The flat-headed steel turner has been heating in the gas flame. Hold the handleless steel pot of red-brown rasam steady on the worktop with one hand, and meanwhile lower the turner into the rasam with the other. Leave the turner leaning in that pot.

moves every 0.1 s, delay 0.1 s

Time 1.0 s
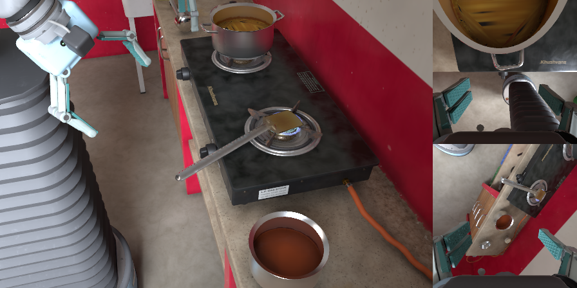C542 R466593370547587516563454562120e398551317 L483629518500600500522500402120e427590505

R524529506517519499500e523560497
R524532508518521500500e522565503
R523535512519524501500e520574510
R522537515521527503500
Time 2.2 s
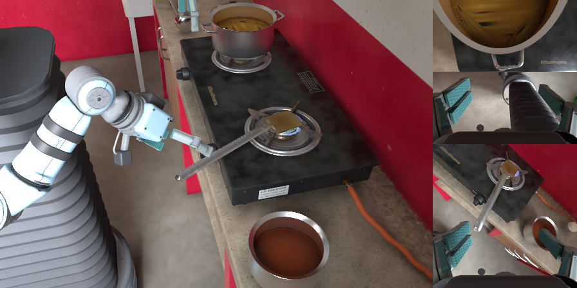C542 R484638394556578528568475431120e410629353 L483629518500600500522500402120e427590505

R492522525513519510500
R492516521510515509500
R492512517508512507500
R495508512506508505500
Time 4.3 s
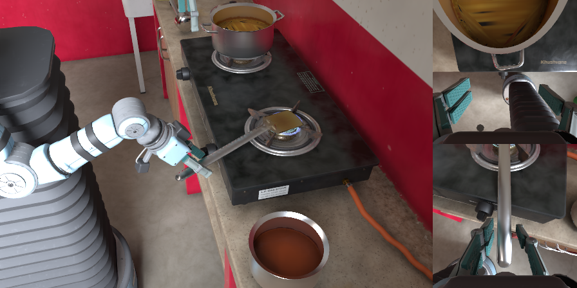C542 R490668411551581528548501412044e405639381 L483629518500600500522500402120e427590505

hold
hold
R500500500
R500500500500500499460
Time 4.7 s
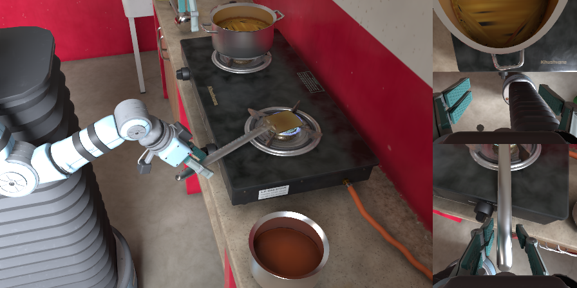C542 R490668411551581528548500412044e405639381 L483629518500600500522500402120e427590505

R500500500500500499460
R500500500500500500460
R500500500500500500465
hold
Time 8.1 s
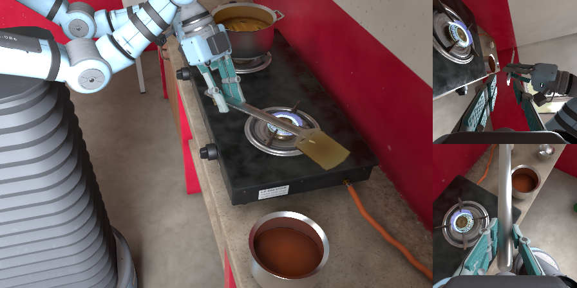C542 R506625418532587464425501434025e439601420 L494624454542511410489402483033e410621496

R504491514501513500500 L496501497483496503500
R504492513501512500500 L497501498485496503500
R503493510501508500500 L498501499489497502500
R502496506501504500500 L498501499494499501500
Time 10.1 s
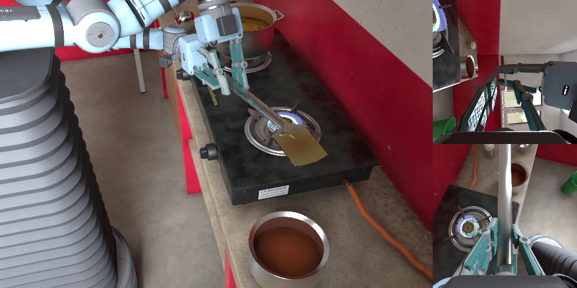C542 R508622424523588458412500452025e444586422 L501623437547490413495401509029e415616486

hold
hold
hold
hold
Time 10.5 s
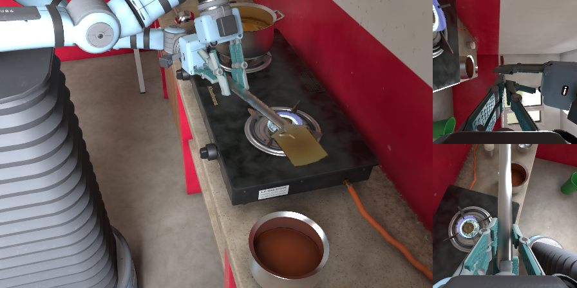C542 R508622424523588458412500452025e444586422 L501622437547490413495401509004e415616486

hold
R500499500500500500521
hold
hold
hold
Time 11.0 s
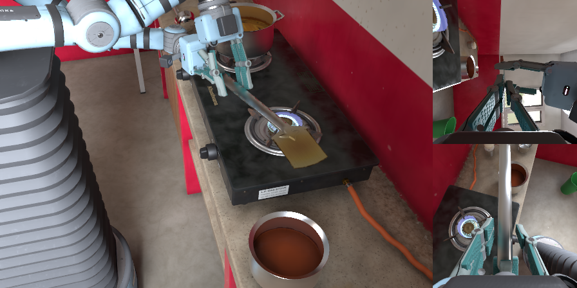C542 R509622424523588458412500452046e444585422 L501623437547491412495400508004e415616486

hold
hold
R498483502
R498465503500499500500
R504455498499496499500
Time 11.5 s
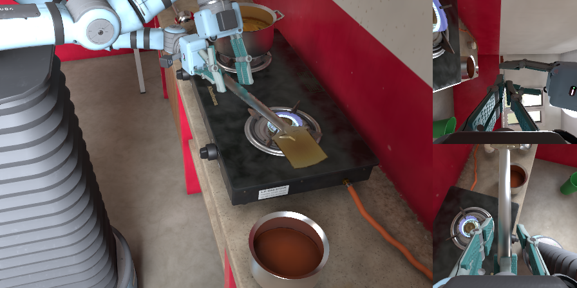C542 R508615425523588458413500452046e444582422 L501623437547490412495400508004e415616486

R512454490498493498500
R523461479497490498500
R532470470496487497500
R537477465496484497500
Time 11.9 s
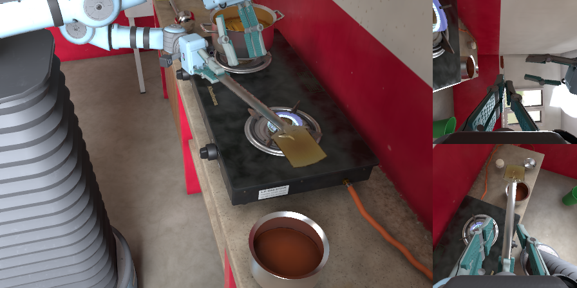C542 R517598417531586459420500439046e448570417 L501623438547490412495400508004e415616486

R538481464496483496500 L500499500
R536484462496482495500 L500495500500500500500
R534487459496482495500 L499491500501500501500
R529492456497482496500 L499485499502501501500
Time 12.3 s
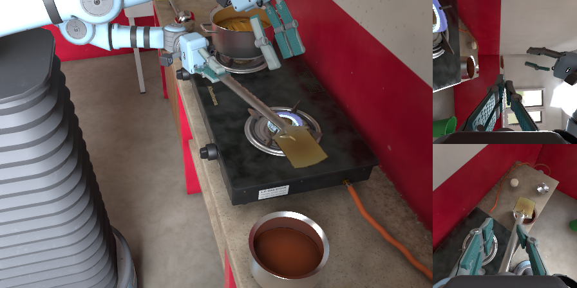C542 R532591400545582464439499421046e452566406 L501621438548493412497400506004e414616486

R523497454498481496500 L499481499503502501500
R516503450498481497500 L500477499504503502500
R510509447498481497500 L500475498504503502500
R502514448499482498500 L500474498504503502500
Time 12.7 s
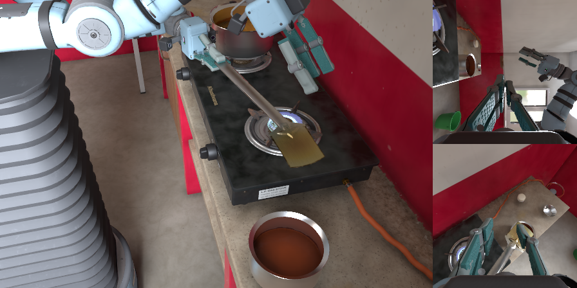C542 R539592379556580477463499407046e454576389 L502612437544501410500400499004e416614485

R495517449499483499500 L500473498505502502500
R491520450500484500500 L500473499505502502500
R488521451500485500500 L499475499504503502500
R487521452501486501500 L499478499503503501500
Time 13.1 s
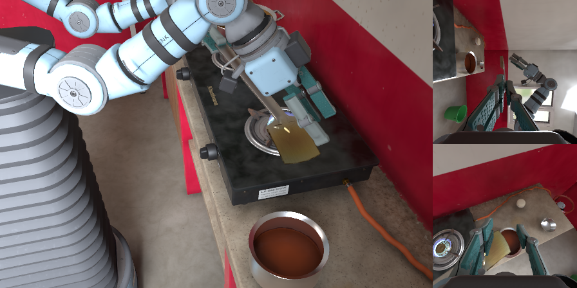C542 R536600358561579491487499401046e450587368 L502601437541511409504401490004e420609485

R487521454501486501500 L500480499503502501500
R489518460501488501500 L500483499502501501500
R491513469500491501500 L500486499502501501500
R495507483500495500500 L500491500
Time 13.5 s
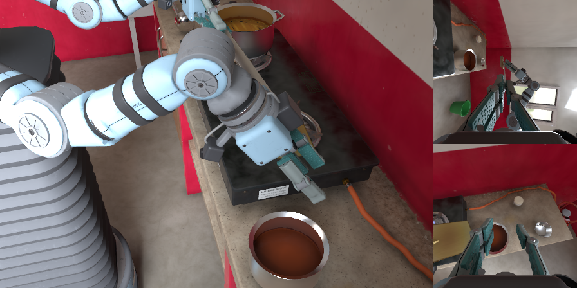C542 R531608340560580503505500400046e444588353 L502594436538516409506401485004e423604485

hold
hold
hold
hold
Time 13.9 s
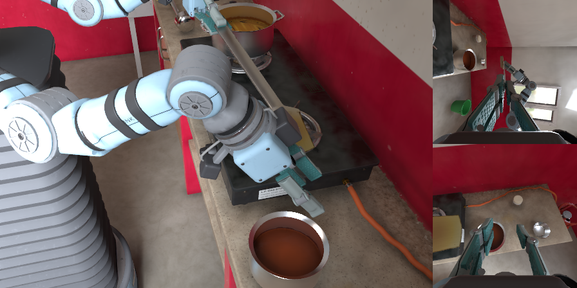C542 R531609339560580504507500400046e443588352 L502593436538516409506401485004e423603485

L499500500
R499501500 L499501500
R499505500e501505500 L499505500e500506500
R500511500e501511501 L500512500e500513500
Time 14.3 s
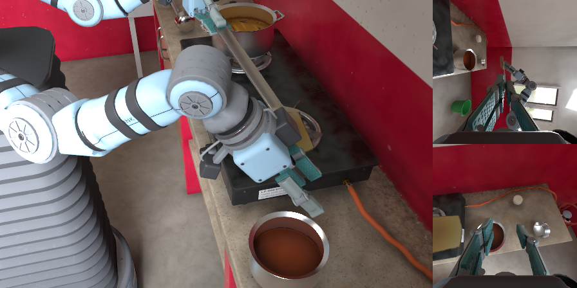C542 R531610339560580504506500400046e443589352 L502594436538516409506401485004e423604485

R500518500e501518501 L500519501e500520500
R500523501e500522500 L500522501e500522500
R500526500e499523500 L500525500e499522500
R499522500500500500500e500521500 L500521500e500521500
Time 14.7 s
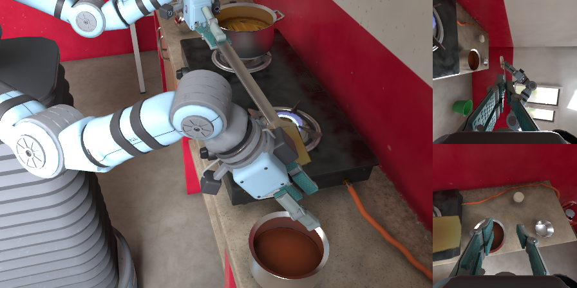C542 R531620339560580504506500400046e443598352 L502604436538516409506401485004e423613485

R499520500e500521500 L499520500e500521500
R499518500e501519500 L499518500e500521500
R500518501e501519500 L499518500e500520500
R500519501e500519500 L500519500e500520500
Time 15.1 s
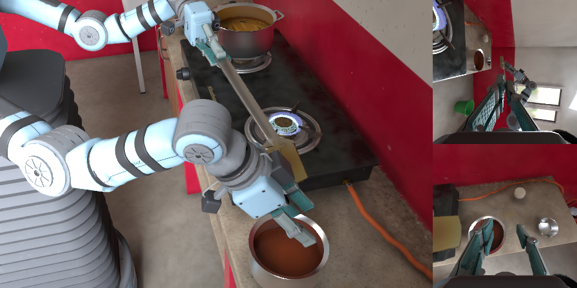C542 R531628339560580504506500400046e443607352 L502613436538516409506401485004e423622485

R500519500e500519500 L500519500e500520500
R499518500e500519500 L500518500e500520500
R499518500e500519500 L499518500e500520500
R499520500e500520500 L499519501e500520500
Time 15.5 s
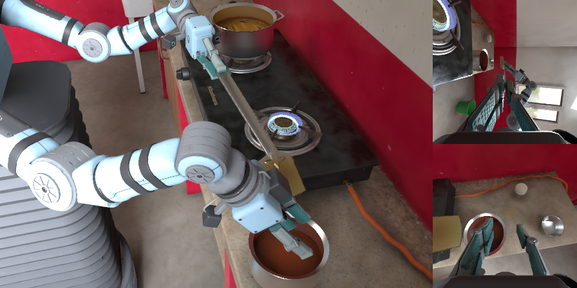C542 R531637339560580504506500400046e443615352 L502621436538516409506401485004e423630485

R500520500e500520500 L499519501e500520500
R500517500e501518500 L500518500e500519500
R500518501e501519500 L500519500e500520500
R499516501e501518500 L500516500e501519500
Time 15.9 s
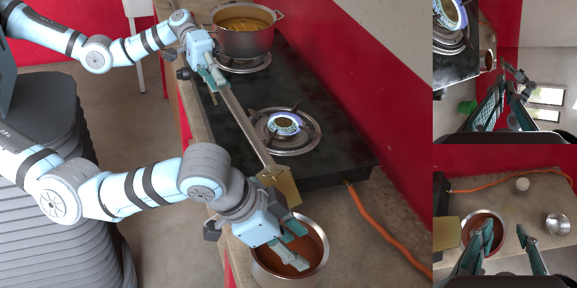C542 R531645339560580504506500400046e443624352 L502630436538516409506401485004e423639485

R499512500e502515501 L499511500e501516500
L499505500e501509500
hold
hold
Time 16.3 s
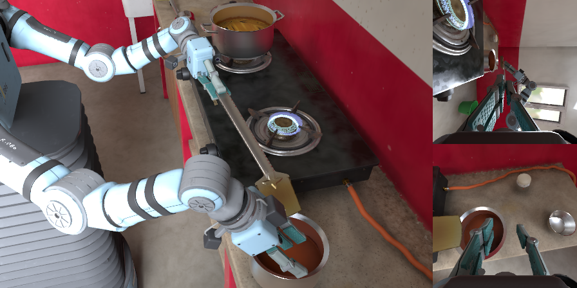C542 R531648339560580504506500400046e444628352 L502633436538516409506401485004e423643485

hold
hold
R505516501
R509531501
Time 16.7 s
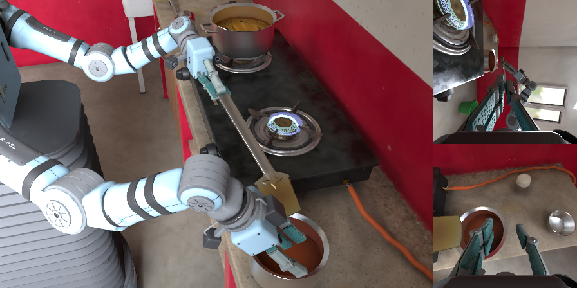C542 R531650339560580504507500400046e444628352 L502633436538516409506401485004e423643485

R509536501
R506533501
R503528500
R501522500
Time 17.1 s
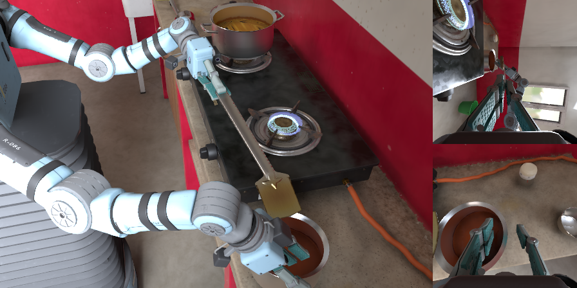C542 R534665339560580504507500400046e444631354 L502633436538516409506401485004e423643485

R500513501
hold
hold
hold
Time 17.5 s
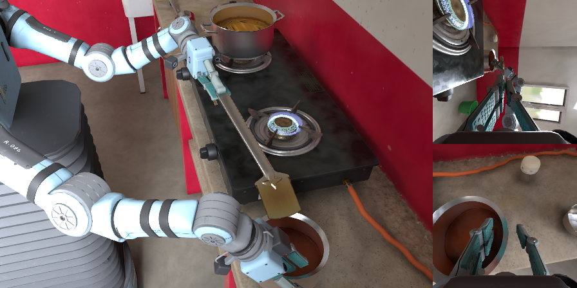C542 R534668340560580504506500400046e443633355 L502633436538516409506401485004e423643485

R499500500500500500460
R499500500500500500460
R500499500500500500460
R500499500500500500469
hold
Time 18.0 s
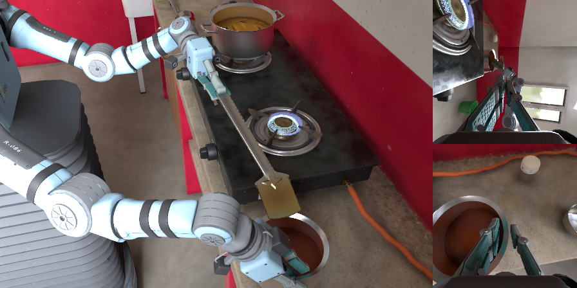C542 R534668340560580504506500400015e443633355 L502633436538516409506401485004e423643485

hold
hold
hold
hold
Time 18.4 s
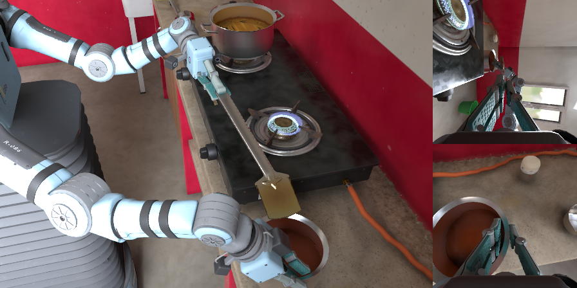C542 R534668340560580504506501400015e443633354 L502633436538516409506401485004e423643485

hold
R499498500
hold
hold
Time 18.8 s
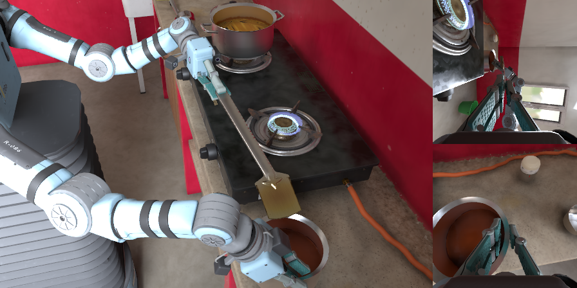C542 R534668340560580504506501400015e443633354 L502633436538516409506401485004e423643485

R497499504
R495499508
R495500511
R496500511
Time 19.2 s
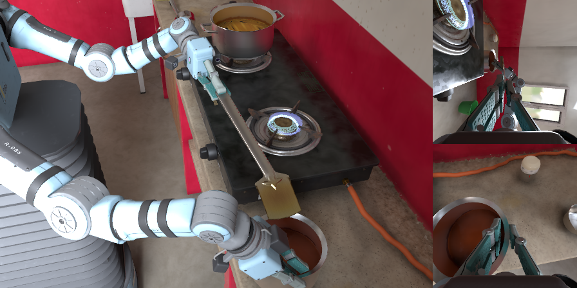C542 R533668341561579504506500400015e442636354 L502633436538516409506401485004e423643485

R496500509
R497499507
R498500503
R500500499
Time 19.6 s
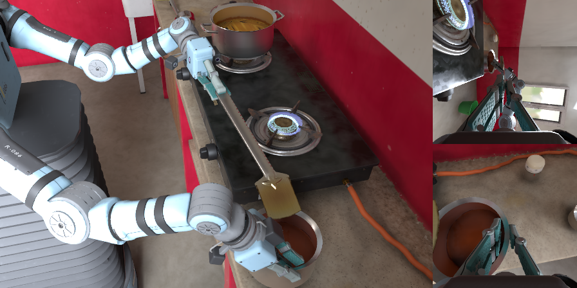C542 R532668345560580504506501400015e441638355 L502633436538516409506401485004e423643485

hold
hold
hold
L501507495501500500500
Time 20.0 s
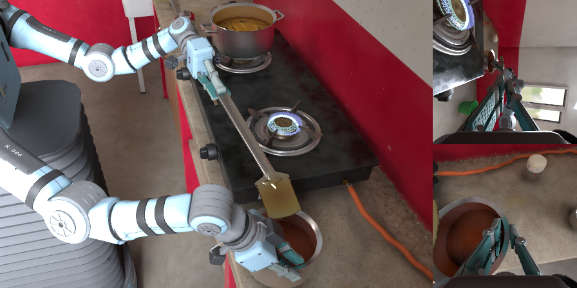C542 R532668345560580505507501400015e441638354 L502633436538516409506401485004e423643485

R500499499 L503515490504500501500
L505518487505500502500
L505517486506500503500
L505513485506500503500
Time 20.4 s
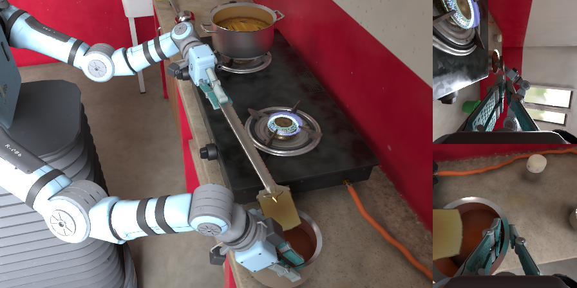C542 R532668344560580505507501400015e441638355 L504639432537522410509403479004e424641482

L506509485506500502500
L506506485505500502500
R499499500 L505505486504500502500
L504504487503500501500
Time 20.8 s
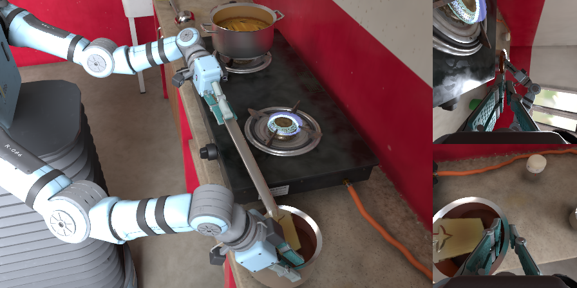C542 R532668344560580505507501400015e441638354 L506644425536532412512405471004e426634479

L504504490503499500500
L503503491502499500500
L502503492501500501500
L502504493
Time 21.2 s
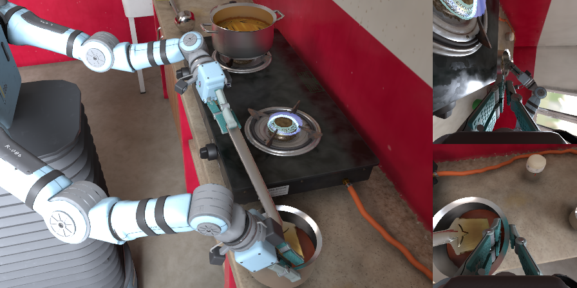C542 R532668344560580505506501400015e441638354 L508646420536535414513407467004e428629477

L502504494501500500500
hold
hold
hold
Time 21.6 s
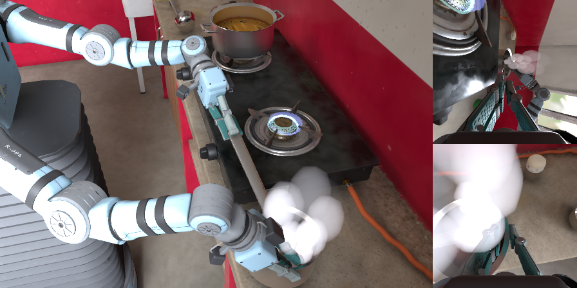C542 R532668344560580505507501400015e441638354 L508647418535537414514407466004e428625477

hold
hold
hold
L500500500500500500536
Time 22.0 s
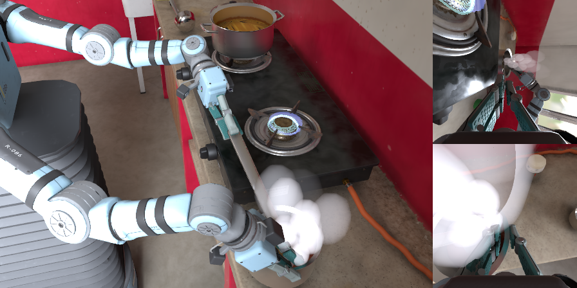C542 R532668344560580505507501400015e441638355 L508647418535537414514407466004e428625477

hold
L499499500
hold
hold
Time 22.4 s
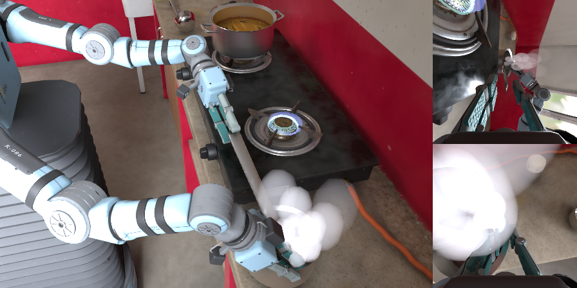C542 R532668344560580505506501400015e441638355 L508647418535537414514407466042e428625477

hold
hold
hold
L496496509
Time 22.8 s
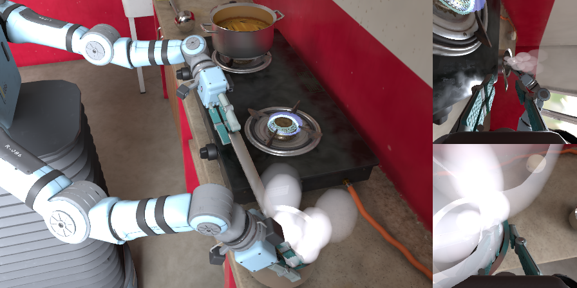C542 R532668344560580505506501400015e441638355 L508647418535537414514407466042e428625477

L492491519
L488487528
L485486533
L483485535
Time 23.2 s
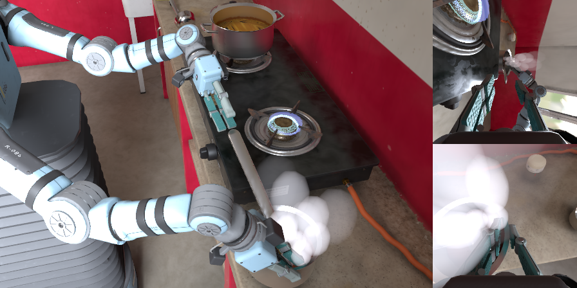C542 R532668344560580505507501400015e441638354 L504642429536537415514407465042e425637480

L483484536
L486486532
L489490525
L493494514
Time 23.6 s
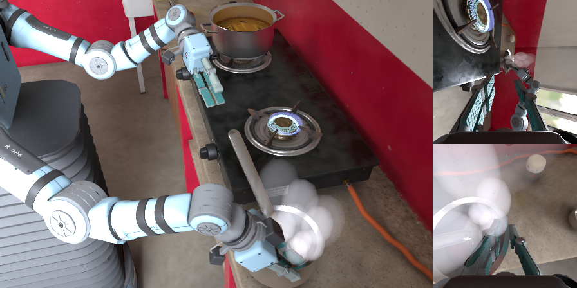C542 R532668344560580504506501400015e441638355 L498637443536537415514407465042e424642487

hold
hold
hold
hold
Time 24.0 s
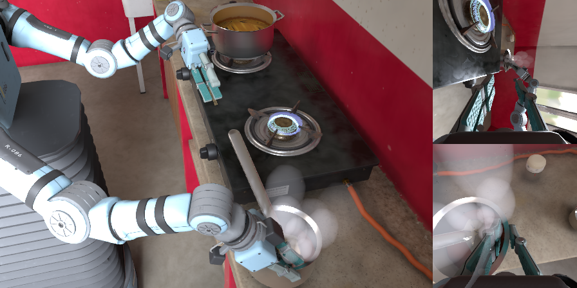C542 R532668344560580505506501400015e441638354 L498636444535537414514407466042e424642488

hold
L499499501
hold
hold
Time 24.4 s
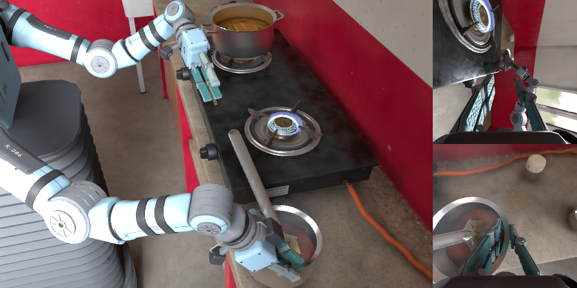C542 R532668344560580505506501400015e441638355 L498636444535537414514407466042e424642488

hold
R500499500499500500523 L500499501
hold
hold
R499500500
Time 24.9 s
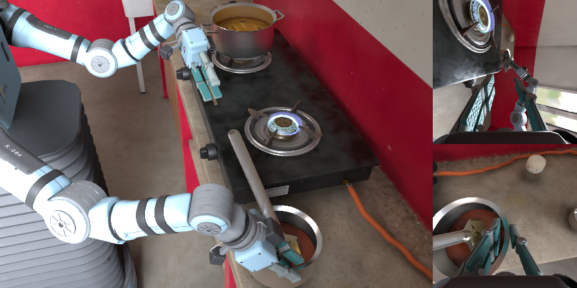C542 R532668344560580504506500400031e441638355 L498636444535537414514407466042e424641489

hold
hold
hold
hold
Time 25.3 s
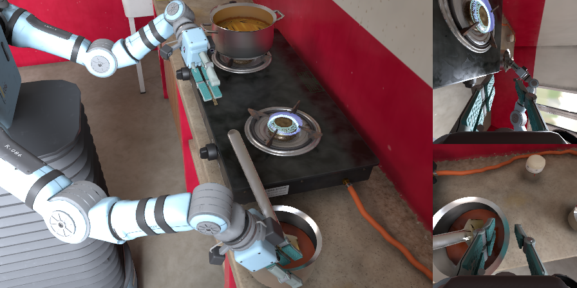C542 R532668344560580504506500400038e441638355 L498636444535537414514407466042e424641489

R500489501
R499478500
R494470499
R489465500
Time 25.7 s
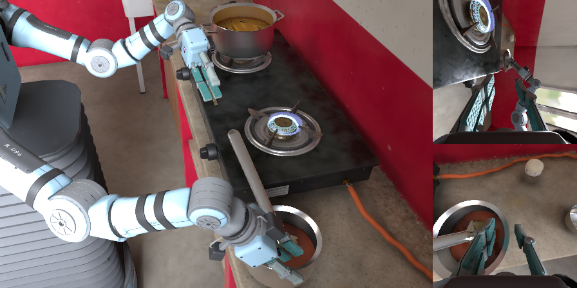C542 R532662344560580504506500400038e441636354 L498636444535537414514407466042e424641489

R482462499
R476461498
R473463498
R474466498
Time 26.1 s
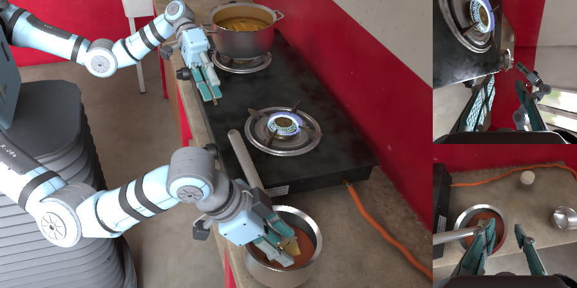C542 R523645344561579503506499400038e439633347 L498636444535537414514407466042e424641489

R478473498
R482478499 L500500500
R490487499
hold
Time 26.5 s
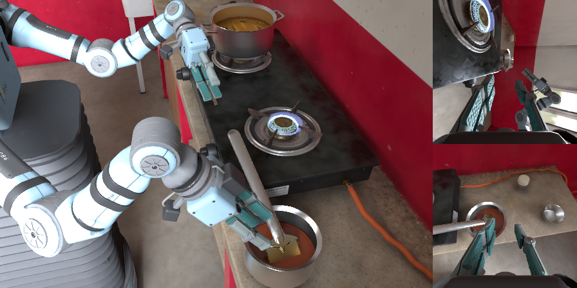C542 R515634343561579503506499400038e437631343 L498636444535537414514407466042e424641489

hold
hold
hold
hold
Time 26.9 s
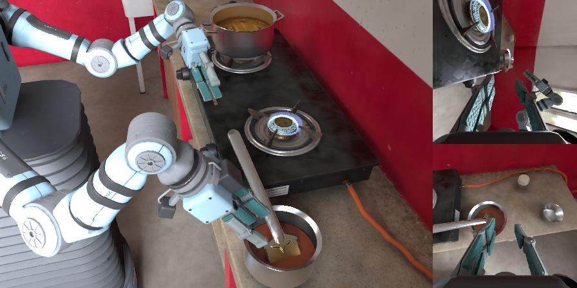C542 R514634343560580504506500400038e437630343 L498636444535537414514407466042e424641489

hold
hold
hold
hold
